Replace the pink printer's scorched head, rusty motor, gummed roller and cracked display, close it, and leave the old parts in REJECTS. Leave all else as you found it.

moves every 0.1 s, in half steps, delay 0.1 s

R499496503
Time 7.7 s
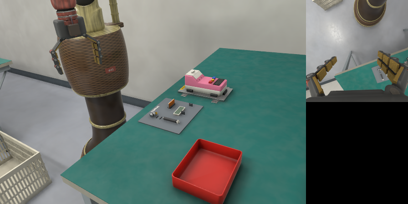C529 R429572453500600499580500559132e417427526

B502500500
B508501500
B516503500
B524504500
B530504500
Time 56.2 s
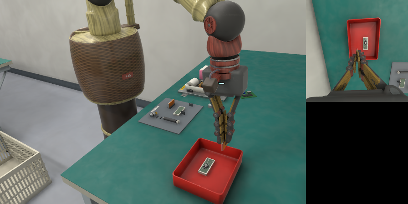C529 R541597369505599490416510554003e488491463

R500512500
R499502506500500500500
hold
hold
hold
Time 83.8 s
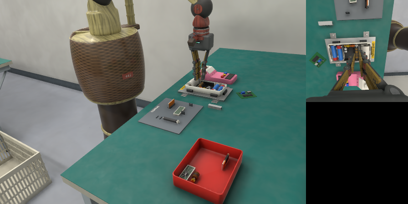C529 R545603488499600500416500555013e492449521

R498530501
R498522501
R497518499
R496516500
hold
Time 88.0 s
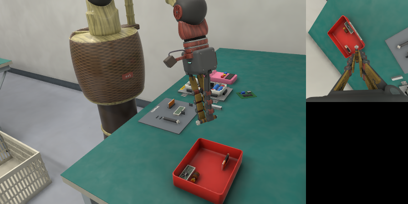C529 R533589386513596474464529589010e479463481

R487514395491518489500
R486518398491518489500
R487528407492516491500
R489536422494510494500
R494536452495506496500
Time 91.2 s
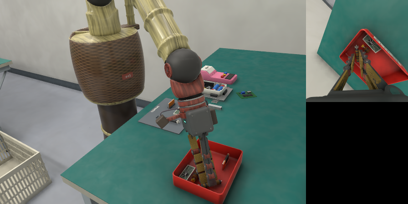C529 R528613354517592465483538591015e478495461

hold
hold
R499484503
R499470503
R499450503
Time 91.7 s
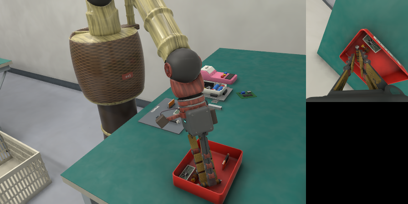C529 R528612354517592465483537591014e478495462

R497440507500502500504
R495432515502504499500
R493434530506506499500
R485446559512514500500
R477460585516524499500
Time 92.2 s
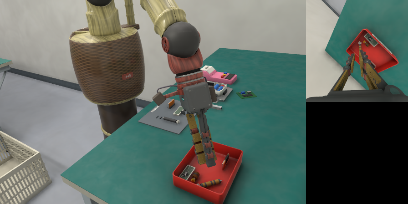C529 R527597357517592466486536592017e476482465

R472472600518528498500
R473480604519528500500
R474490606520528502500
R473496604520530502500
R470500603520530502500
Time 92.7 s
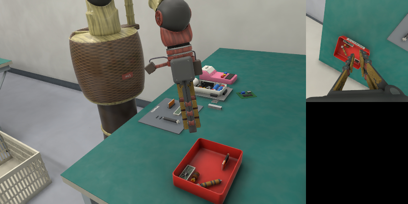C529 R520590383511597477509522597019e474463477

R471500605520530502500
R471506605518530503500
R473512604518530506500
R472520602518530506500
R473526597518528506500
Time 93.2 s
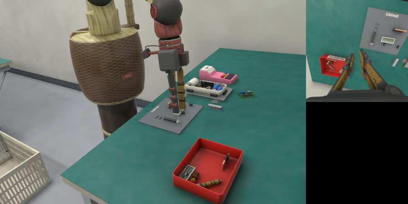C529 R513592410504599490536508593018e472453487

R477542580515522505500
R484552557509516504500
R490550532507510503500
R496534509
R500514500
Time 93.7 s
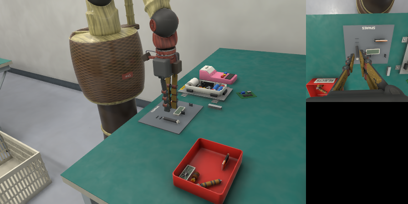C529 R508604429500600500553500585018e473455488

R497504502
R497496502
hold
hold
hold
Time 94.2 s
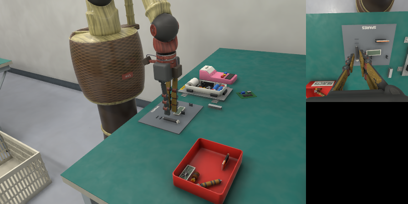C529 R508606429500600500553500585018e474457487

hold
R497498499
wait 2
R498496501
hold
R498502501
R498512501
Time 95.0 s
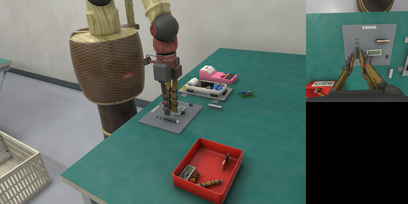C529 R508606428500600500553500585018e474457487

R499522503
R499526503
R499524503
R498518501
R497512502
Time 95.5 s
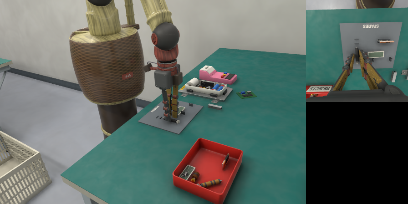C529 R508613428500600500553500585018e475461485

R497504502
hold
R498496501500500500489
hold
hold
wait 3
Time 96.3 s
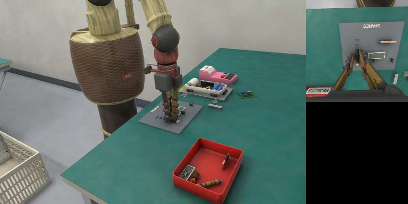C529 R508614428500600500553500585018e476462484

hold
hold
hold
hold
R498496501499500498496
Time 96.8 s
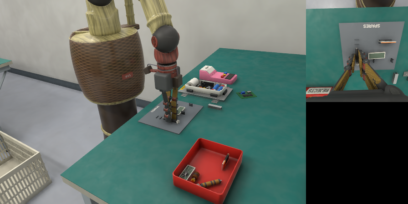C529 R508614429500600500553500585011e476462484

R498496501499500498504
R498498501500500500500
R498498501
hold
hold
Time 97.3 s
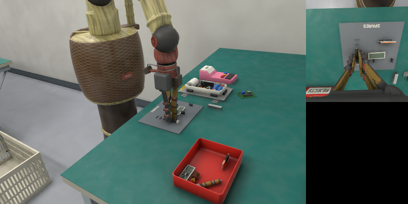C529 R508614429500600500553500585010e476462484

hold
R498484501
R498470501
R498448501
R500434504500502500500
R508426514500510500500
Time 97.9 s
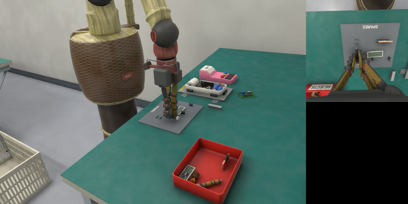C529 R508609429500600500553500585010e474458486

R516428530501524502500
R534442554501544502500
R550458577500560500500
R556474590500566500500
R557482592502568499500
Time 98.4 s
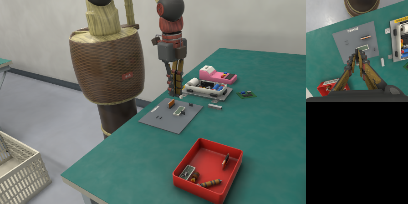C529 R515593440500600499577501564010e475446498

R555490593502570499500
R555496593502570499500
R556500590502570499500
R554506591502570499500
R554514591502570499500
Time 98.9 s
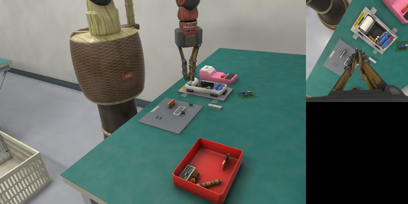C529 R531591465500600500600500504010e481441512

R553522589502568499500
R547536575500560500500
R536548558499546498500
R518548533501526497500
R505536511
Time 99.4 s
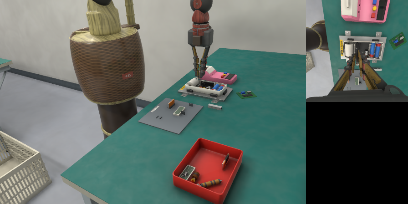C529 R545599487499600499586501449010e492446520

R496520500
hold
hold
hold
R499502503
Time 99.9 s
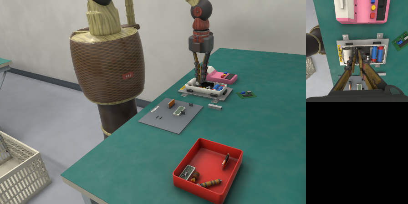C529 R546605488500600500584500446010e494449519

R499508503
R498510501
R497508499
R497506499
R497506502
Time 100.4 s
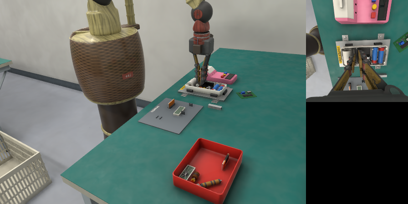C529 R546607488500600500584500446010e496451518

R497506502500502500500
hold
hold
hold
R497500499
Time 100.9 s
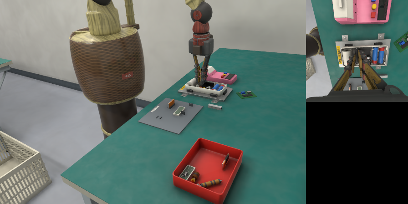C529 R546608488501600501584500445010e496451518

R497494499
hold
R496494500
R496500500
R497504499
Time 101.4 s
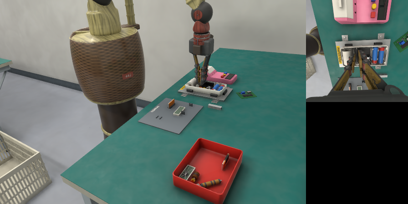C529 R546607488500600500584500445010e496451518

R497504499
hold
hold
R497498499
R498494501
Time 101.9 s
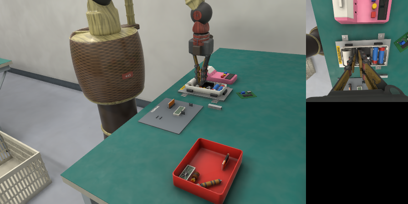C529 R546608488500600501584500445010e496451518

R499492503
hold
R497500502
R497506502
hold
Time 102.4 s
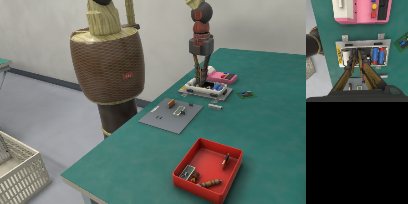C529 R546608489500600501584500445010e496451518

hold
R498498501
R497494499
hold
R494494499
